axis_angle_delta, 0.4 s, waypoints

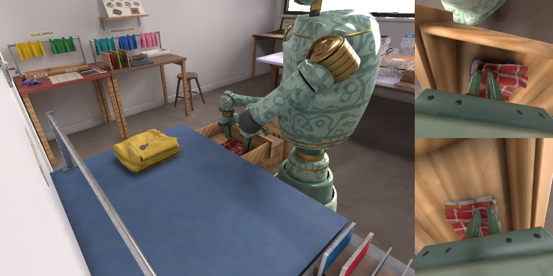R 373 -214 699, -2 7 -100, -74 -68 -3, 15. L 277 -112 696, 14 -11 -98, 74 68 3, 15. Base. Camera 351 984 1376, 10 -86 -50, -99 -9 -4

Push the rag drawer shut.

right position: -1.0 -0.9 0.1; rotation: 0.67 0.74 0.00 0.5; gripper: 2.8
left position: -1.0 -0.9 0.0; gripper: 2.9
